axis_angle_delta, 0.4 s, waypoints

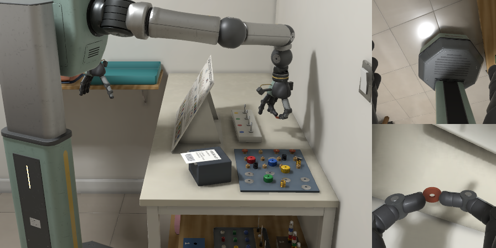R 460 -663 89, 0 -1 -100, 60 80 0, 14, tips 0 -18 129, 23 82 143, 0 13 131, -23 86 142. L 454 171 75, 0 0 -100, 0 -100 0, 126, tips 0 76 145, 23 -74 147, 0 -74 147, -23 -74 147. Base. Camera -1171 -1075 721, 83 41 -37, 44 -90 -1

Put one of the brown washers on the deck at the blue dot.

right position: -0.6 1.1 0.5; rotation: 0.00 0.00 1.00 16.8; gripper: 0.0; thumb: 0.0 0.4 -0.2; index: 0.0 0.0 0.0; middle: 0.0 -0.6 -0.4; ring: 0.0 0.0 0.0
left position: 0.0 0.0 0.0
base: 0.0 0.0 0.0
